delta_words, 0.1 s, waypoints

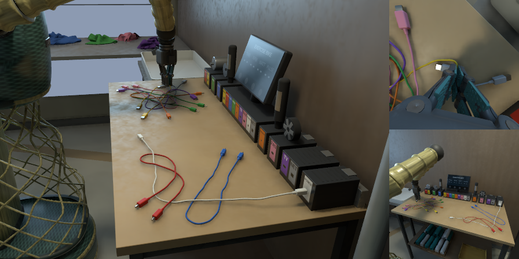R -117 493 1545, 0 100 0, 83 0 56, 3. Base. Camera 523, 1 43 90, 100 -2 0

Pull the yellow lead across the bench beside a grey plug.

R up 1 close 3 B500500500
